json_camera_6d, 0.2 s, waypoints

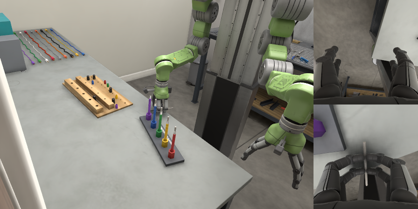R 11 30 1183, -8 84 54, -26 -54 80, 1, tips 18 -9 130, 18 8 130, -18 8 130, -18 -9 130. L 338 184 678, -8 84 54, -76 -40 51, 126, tips 18 74 147, 18 -74 147, -18 -74 147, -18 74 147. Base. Camera 670, 8 -84 -54
{"right": {"position": [0.011, 0.030, 1.183], "rotation": [-0.962, 0.079, -0.262, -0.262, -0.544, 0.797], "gripper": 0.001, "thumb": [0.018, -0.009, 0.130], "index": [0.018, 0.008, 0.130], "middle": [-0.018, 0.008, 0.130], "ring": [-0.018, -0.009, 0.130]}, "left": {"position": [0.338, 0.184, 0.678], "rotation": [-0.649, 0.370, -0.665, -0.757, -0.404, 0.514], "gripper": 0.126, "thumb": [0.018, 0.074, 0.147], "index": [0.018, -0.074, 0.147], "middle": [-0.018, -0.074, 0.147], "ring": [-0.018, 0.074, 0.147]}, "base": [0.000, 0.000, 0.000]}

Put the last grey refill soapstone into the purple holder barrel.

{"right": {"position": [0.012, 0.025, 1.180], "rotation": [-0.962, 0.080, -0.262, -0.262, -0.544, 0.797], "gripper": 0.001, "thumb": [0.018, -0.005, 0.128], "index": [0.018, 0.000, 0.125], "middle": [-0.018, -0.001, 0.124], "ring": [-0.018, 0.001, 0.125]}, "left": {"position": [0.338, 0.184, 0.678], "rotation": [-0.649, 0.370, -0.665, -0.757, -0.404, 0.514], "gripper": 0.126, "thumb": [0.018, 0.074, 0.147], "index": [0.018, -0.074, 0.147], "middle": [-0.018, -0.074, 0.147], "ring": [-0.018, 0.074, 0.147]}, "base": [0.000, 0.000, 0.000]}
